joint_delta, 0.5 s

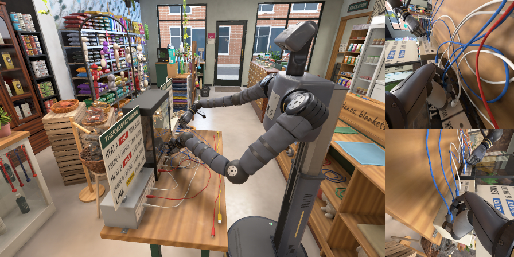R joints 40 51 -39 53 118 -56 -139, 639 -437 925, 70 0 -71, 0 100 0, 0, tips 22 36 105, 19 58 108, 6 45 63, -11 43 55, -22 42 50. L joints 39 9 -49 77 34 -46 -64, 639 -41 922, 71 6 -70, 1 100 9, 0, tips 19 -41 103, 20 -51 106, 7 -45 62, -10 -43 56, -22 -42 51. Torso joints 800. Base. Camera 388 901 1526, 10 -91 -41, -99 -11 0

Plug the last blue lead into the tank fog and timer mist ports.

R524479497460493491488499t497519488i504480486m500500501r500500500l501499501 L507497501486510506492501t502482489i505519487m500500501r500500500l500500500 B500500500
